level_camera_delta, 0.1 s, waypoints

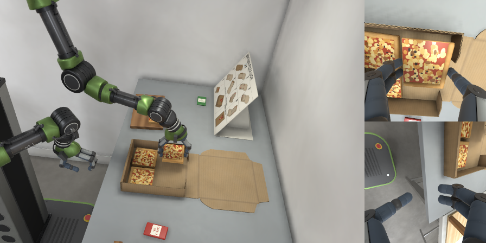R -282 912 767, 46 89 -3, 89 -46 -5, 45, tips 0 -32 130, 12 31 131, -12 31 131. L 51 939 909, -1 100 0, 100 1 -5, 87, tips 0 52 146, 12 -52 147, -12 -51 147. Base. Camera 1828, 6 64 76, 100 -9 0

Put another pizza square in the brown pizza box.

R500500501500500500501t500500500i500500500m500500500 L503536498499495499486t500497500i500502499m500503500 B500500500
